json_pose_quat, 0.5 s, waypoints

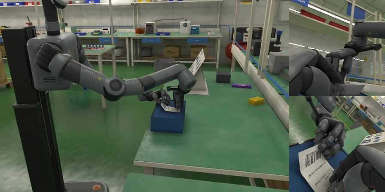R 658 -23 887, 0 9 -100, -5 99 9, 0, tips 16 40 123, 24 51 125, 6 50 124, -13 52 121. L 588 28 892, 20 -93 -31, -74 7 -67, 0, tips 17 -39 124, 24 -51 124, 6 -53 123, -13 -51 121. Base. Camera 433 -1248 1413, 4 94 -35, 100 -5 -2
{"right": {"position": [0.658, -0.023, 0.887], "rotation": [0.001, -0.027, 0.999, 0.045], "gripper": 0.000, "thumb": [0.016, 0.040, 0.123], "index": [0.024, 0.051, 0.125], "middle": [0.006, 0.050, 0.124], "ring": [-0.013, 0.052, 0.121]}, "left": {"position": [0.588, 0.028, 0.892], "rotation": [0.168, 0.388, -0.710, 0.563], "gripper": 0.000, "thumb": [0.017, -0.039, 0.124], "index": [0.024, -0.051, 0.124], "middle": [0.006, -0.053, 0.123], "ring": [-0.013, -0.051, 0.121]}, "base": [0.000, 0.000, 0.000]}

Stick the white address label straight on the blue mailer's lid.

{"right": {"position": [0.657, -0.020, 0.878], "rotation": [0.001, -0.028, 0.999, 0.045], "thumb": [0.019, 0.062, 0.114], "index": [0.023, 0.039, 0.119], "middle": [0.006, 0.044, 0.121], "ring": [-0.013, 0.052, 0.120]}, "left": {"position": [0.588, 0.027, 0.892], "rotation": [0.169, 0.388, -0.710, 0.562], "thumb": [0.020, -0.051, 0.120], "index": [0.023, -0.042, 0.120], "middle": [0.006, -0.052, 0.123], "ring": [-0.013, -0.050, 0.120]}, "base": [0.000, 0.000, -0.001]}
